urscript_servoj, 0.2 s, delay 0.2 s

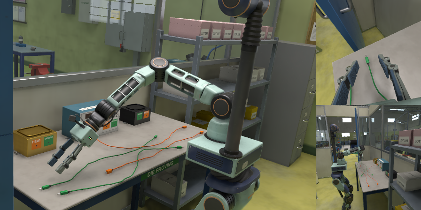R joints 0 74 66 101 71 -22 42, 428 550 905, 15 70 -69, 98 -21 -1, 60. Torso joints 383. Base. Camera -567 1318 1515, 56 -78 -27, -79 -61 11
servoj([-0.0044, 1.2847, 1.1510, 1.7600, 1.2430, -0.3903, 0.7303])
rq_move(145)
set_torso([0.383])
set_base([0.000, 0.000, 0.0000])

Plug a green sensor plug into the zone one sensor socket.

servoj([-0.0710, 1.3024, 1.1052, 1.6547, 1.4715, -0.3140, 0.4531])
set_base([0.000, 0.000, -0.0001])
